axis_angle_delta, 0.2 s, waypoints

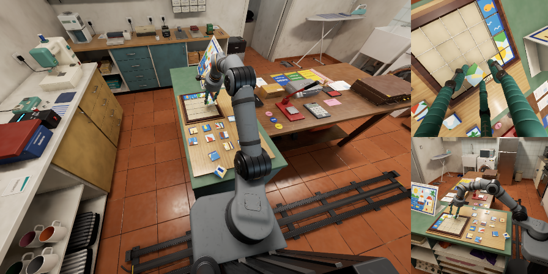R 761 1 79, 35 8 -93, 88 30 36, 57. Base. Head -10 52. Camera 14 156 647, 60 -11 -79, -18 -98 0

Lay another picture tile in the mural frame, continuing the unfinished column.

position: 4.9 2.2 -0.2; rotation: 0.16 -0.36 -0.92 9.2; gripper: 5.4
base: 0.0 0.0 0.0
head: -0.1 0.0
